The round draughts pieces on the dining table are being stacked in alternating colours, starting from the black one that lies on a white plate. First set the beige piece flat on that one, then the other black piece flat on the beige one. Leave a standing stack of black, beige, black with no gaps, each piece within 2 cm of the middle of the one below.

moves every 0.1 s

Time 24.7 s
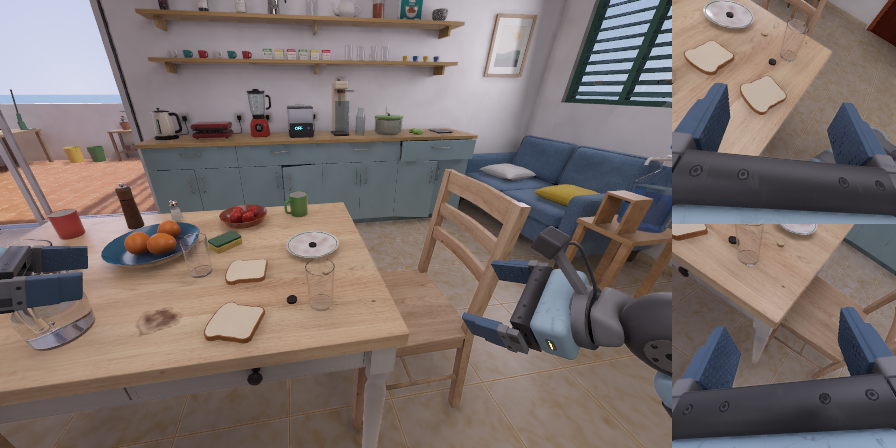C527 R555569330448540575564460566094e624620238 L404561335577529556561492421094e359621241

hold
R500498500 L500498500
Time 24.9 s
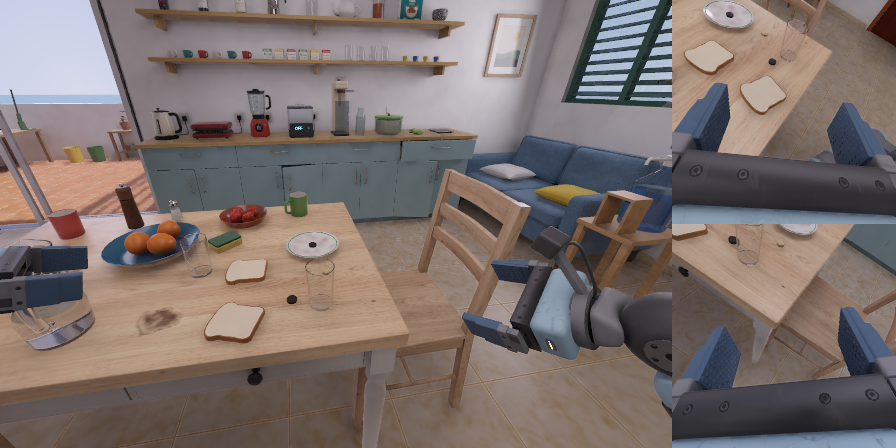C527 R555569330448540575564460566094e625620238 L404561335577529556561492421094e359621241

R500494500e500494500 L500494500e500494500
R500488500e500487499 L500488500e501487499
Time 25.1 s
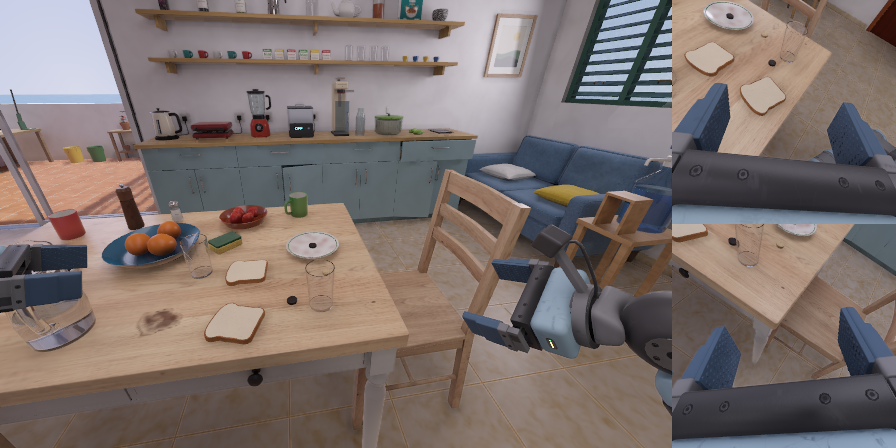C527 R555569330448540575564460566094e625620238 L404561335577529556561492421094e359621241

R500482500e500482499 L500483500e501482499
R500478500e500479501 L500478500e499479501
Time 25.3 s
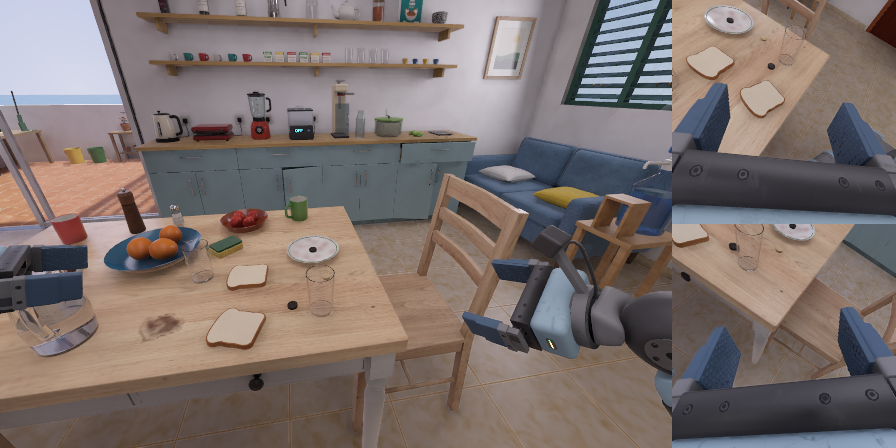C527 R555569330448540575564460566094e625621238 L404561335577529556561492421094e359622241

R500474500e501476504 L500473500e497476504
R500476500e500478502 L500476500e498478502
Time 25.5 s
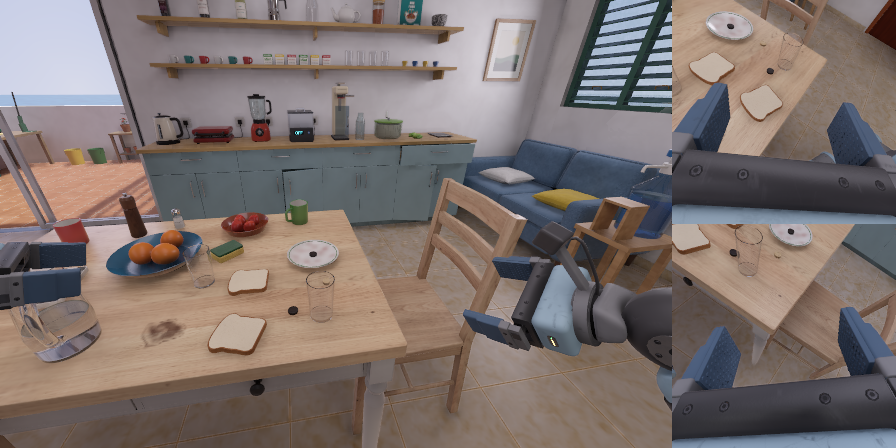C527 R555568330448540575564460566094e625620239 L404559335577529557561492421094e358621242

R500479500e500480500 L500480500e500480500
R500480500e500480500 L500481500e500480499
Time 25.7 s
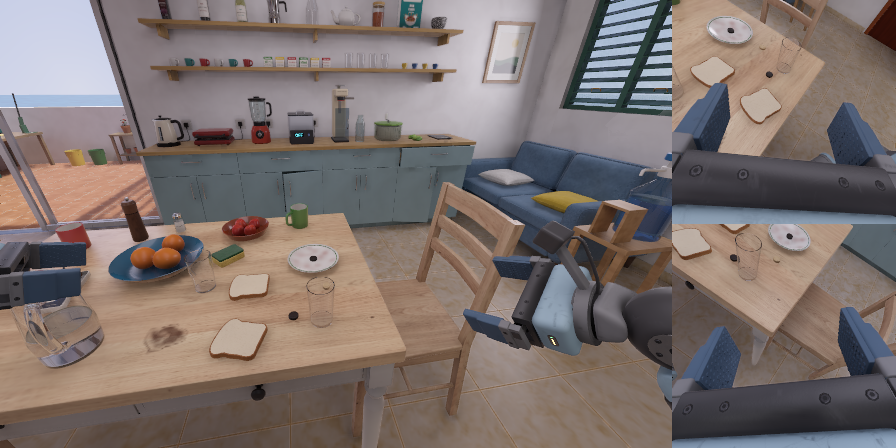C527 R555568330448540575564460566094e625620239 L404560335577529556561492421094e358621242

R500480500e500480500 L500480500e500480500
R500480500e500480500 L500479500e500480501
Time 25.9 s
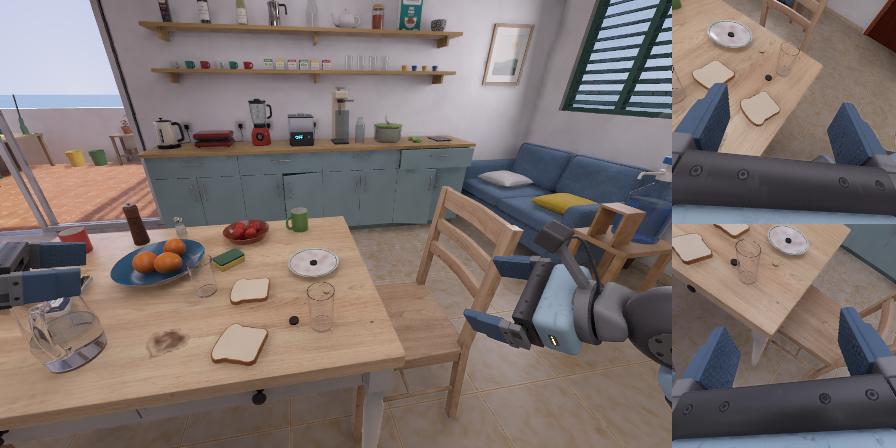C527 R555568330448540575564460566094e625620239 L404559335577529556561492421094e358621242

R500481500e500480499 L500481500e501481500
R500481500e500480499 L500481500e501480499
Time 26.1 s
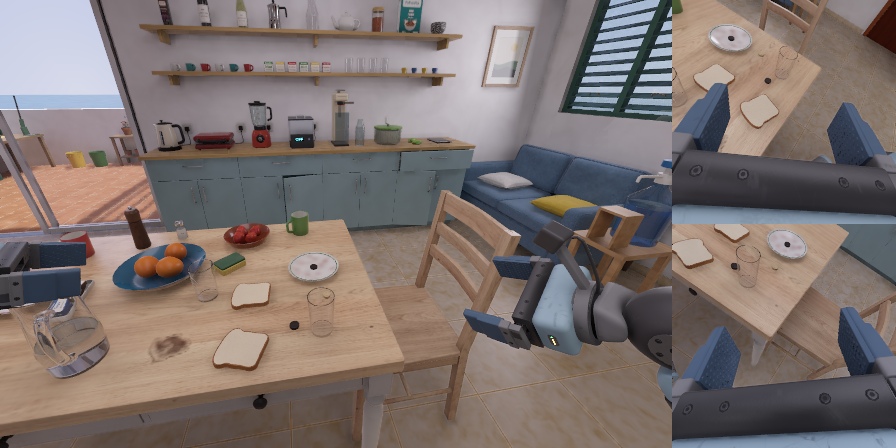C527 R555568330448540575564460566094e625620239 L404560335577529556561492421094e358621242

R500479500e500479500 L500479500e500479500
R500478500e500479501 L500478500e499479500
